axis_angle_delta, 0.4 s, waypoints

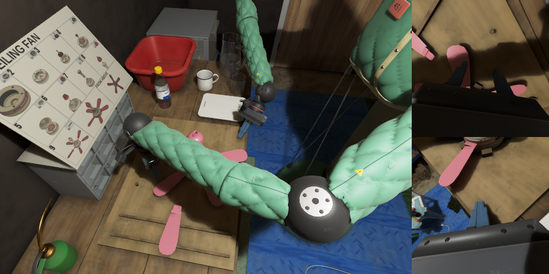R 549 -30 27, 52 49 -70, 68 -73 0, 0. L 905 139 82, -3 8 -100, 37 -93 -8, 58. Camera 745 593 792, -5 -63 -77, -100 9 -1

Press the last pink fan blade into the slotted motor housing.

right position: 0.0 -0.1 -1.3; rotation: -0.66 0.74 -0.09 1.5
left position: -3.3 8.5 -0.2; rotation: -0.08 -0.05 1.00 30.3
